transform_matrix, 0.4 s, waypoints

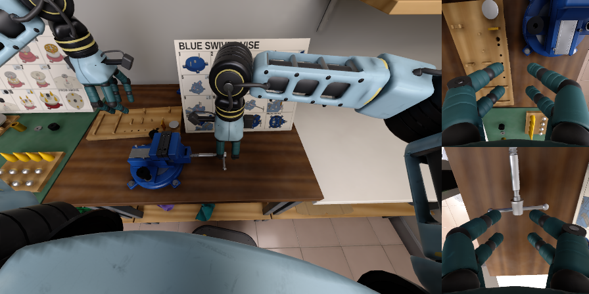R 356 41 104, -1 -1 -100, 99 16 -1, 36, tips 19 -26 131, 19 26 131, -19 26 131, -19 -26 131. L 396 355 180, 0 0 -100, -98 -20 0, 30, tips 19 23 131, 19 -23 131, -19 -23 131, -19 23 131. Base. Camera 123 16 455, 55 10 -83, 19 -98 0
right matrix: -0.155 0.988 -0.006 0.356 0.988 0.155 -0.007 0.041 -0.005 -0.007 -1.000 0.104; gripper: 0.036; thumb: 0.019 -0.026 0.131; index: 0.019 0.026 0.131; middle: -0.019 0.026 0.131; ring: -0.019 -0.026 0.131
left matrix: 0.199 -0.980 0.003 0.396 -0.980 -0.199 -0.004 0.355 0.004 -0.002 -1.000 0.180; gripper: 0.030; thumb: 0.019 0.023 0.131; index: 0.019 -0.023 0.131; middle: -0.019 -0.023 0.131; ring: -0.019 0.023 0.131
base: 0.000 0.000 0.000

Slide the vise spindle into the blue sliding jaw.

right matrix: -0.218 0.976 -0.004 0.359 0.976 0.218 -0.003 0.046 -0.002 -0.004 -1.000 0.062; thumb: 0.019 -0.027 0.131
left matrix: 0.199 -0.980 0.003 0.396 -0.980 -0.199 -0.004 0.352 0.004 -0.002 -1.000 0.180; gripper: 0.029
